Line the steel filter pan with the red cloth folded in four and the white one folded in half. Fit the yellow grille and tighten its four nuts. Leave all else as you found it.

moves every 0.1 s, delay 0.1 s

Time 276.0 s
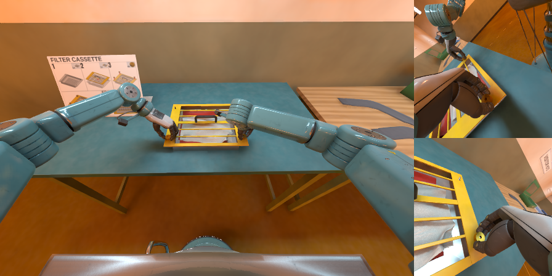C550 R539616349499600501576500565018t514529624i524560625m507562625e583565294 L456616348501600500400501509016t517472624i524440626m506440625e400557291 E500550

R501500500499496500500t500499500i500500499m501500500
R501500500500495500500i500502500m500502500
R501500499500494500500t500499500i500502500m500502500 Lt495483495
R500500500500480500500t499499499i500503500m500503499e518492496
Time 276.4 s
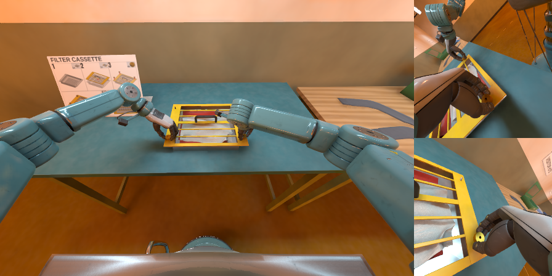C550 R540616349500600500573500568021t514526624i524561625m507563626e584565294 L456616348501600500400501509016t517472624i524441626m507440625e400557291 E500550

R499501501500461500500t499497500i500504500m500504500
R500500500500449500500t499497499m500503500
R500499500500445500500e540486480
R499500499500445500500t501501500i500502500m500502500
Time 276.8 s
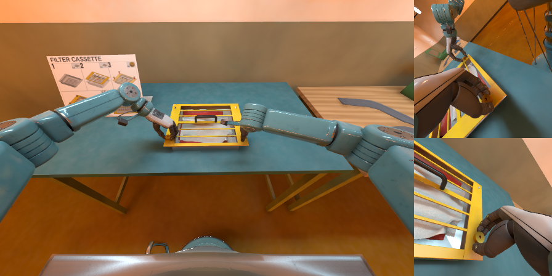C550 R540616349500600500534500594027t514524624i524565625m507567625e595561290 L455616348501600500400501509016t516472624i524441626m507440625e399557291 E500550

R498500499499445501500i500502501
R498500500500449501500m499501500e518482491
R499499501501456501500i499501500m499501500
R500499501500462501500i499501500
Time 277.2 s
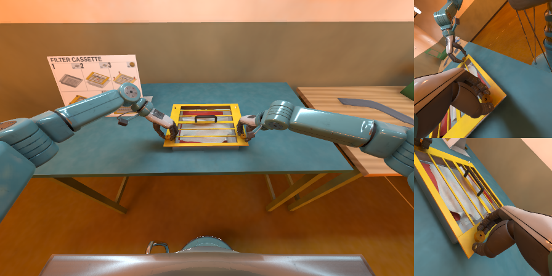C550 R539616349501600499458501591029t514525624i524568626m507568625e606555284 L455616348501600500400501509016t516472624i524441626m507440625e400557292 E500550

R500499501500475501500 Lt495482494i498510496
R499498501501490501500i500501500
hold
hold
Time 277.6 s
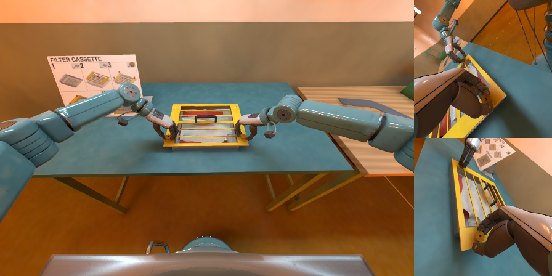C550 R539616349500600500428500569029t514525624i523569625m506569625e607552284 L455616348501600500400501509016t515472624i524441625m507440626e400557291 E500550

hold
hold
hold
R499500500
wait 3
Rt501504500i500496500m500495500
Ri500495500
Ri500495500m500495500 Li498509497m499513494
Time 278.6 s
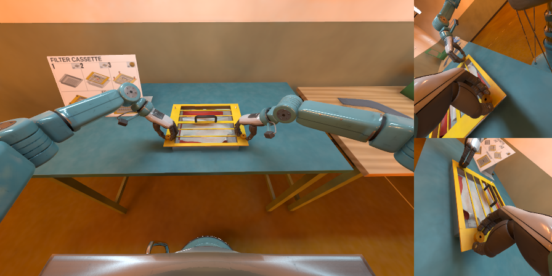C550 R539616349500600500428500569025t515527624i524567625m506567625e607552284 L455616348501600500400501509016t515472624i524441625m507440626e400557291 E500550

Rt500503500i500495500m500495500
Rt500498500i500495500m500499500
Rt500501500i500499500m500498499
Rt501510498i499496499m500495498
Rt501515496i499494497m500493497
Rm500493497
Rt501514497i499492498m500491497
R500500500500503500500t501513496i499492498
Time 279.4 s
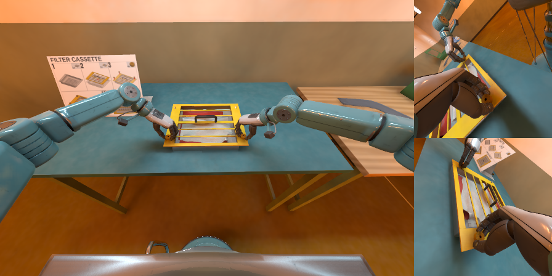C550 R539616349500600500428500569018t515530624i524562625m507563625e607552284 L455616348501600500400501509017t515472624i524441626m507440626e400557291 E500550

R500500500500510500500t501514496m499491497
R500500500500516500500e501498500
R500500500500519500500
R500500501500520500500t503515495m500491496
